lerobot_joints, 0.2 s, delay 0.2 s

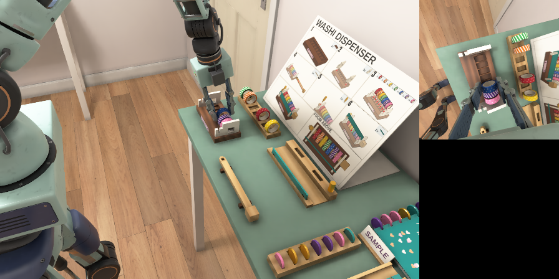R joints -22 47 9 103 -33 23 148, 519 239 59, 21 0 -98, 98 -1 21, 40. Torso joints 441. Base. Camera 212 -503 672, 25 70 -67, 94 -34 0
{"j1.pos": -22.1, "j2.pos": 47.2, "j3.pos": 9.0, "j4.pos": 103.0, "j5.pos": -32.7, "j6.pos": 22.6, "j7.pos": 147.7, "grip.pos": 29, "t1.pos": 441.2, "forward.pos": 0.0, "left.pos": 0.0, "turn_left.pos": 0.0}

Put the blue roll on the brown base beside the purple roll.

{"j1.pos": -23.0, "j2.pos": 48.3, "j3.pos": 8.2, "j4.pos": 102.2, "j5.pos": -32.9, "j6.pos": 22.5, "j7.pos": 148.1, "grip.pos": 27, "t1.pos": 441.2, "forward.pos": -0.2, "left.pos": -0.2, "turn_left.pos": 0.0}
